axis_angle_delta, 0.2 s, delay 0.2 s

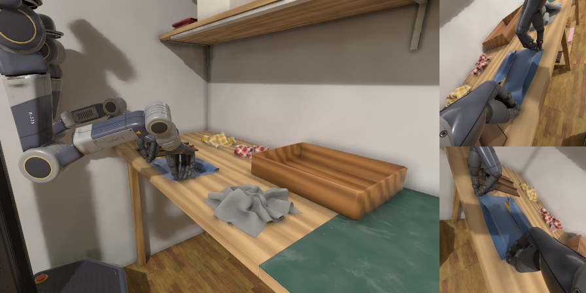R 429 -198 775, 2 2 -100, 69 72 2, 0, tips 15 42 124, 21 51 126, 4 50 125, -12 47 122, -28 49 109. L 381 11 775, 3 -2 -100, -87 49 -3, 0, tips 14 -44 125, 23 -49 125, 4 -48 125, -9 -40 64, -21 -39 57. Base. Camera 226 -893 1070, 44 86 -27, 89 -46 1

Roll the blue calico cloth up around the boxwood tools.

right position: 0.2 0.2 0.0; thumb: 0.2 1.8 -0.7; index: -0.1 -1.3 -0.5; middle: 0.0 -0.4 -0.2; ring: 0.0 0.0 0.0; little: 0.0 0.1 0.0
left position: 0.4 -0.1 0.0; gripper: 0.0; thumb: 0.2 -2.0 -0.8; index: -0.3 0.9 -0.4; middle: 0.0 1.0 -0.5; ring: -0.1 0.0 -0.5; little: 0.0 -0.1 -0.3
